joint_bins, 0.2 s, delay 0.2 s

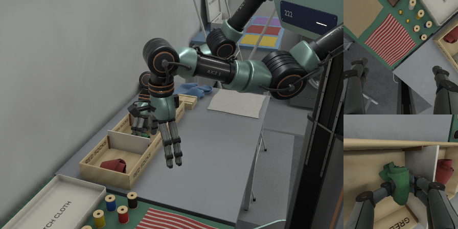R joints 20 19 48 48 -59 -73, 558 -332 54, 32 35 -88, 60 64 48, 12, tips 0 -14 144, 12 15 146, -12 16 146. L joints 44 -17 64 -13 -109 98, 613 96 313, 0 0 -100, 0 -100 0, 126, tips 0 75 145, 12 -74 147, -12 -74 147. Torso joints 940. Base. Camera 850 755 800, -32 -81 -50, -93 38 -1

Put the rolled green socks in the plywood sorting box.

129 127 130 119 124 134 1 128 124 129 128 131 129 128 131 129 128 128 128 128 128 128 255 128 128 128 128 128 128 128 128 128 128 128 128 128
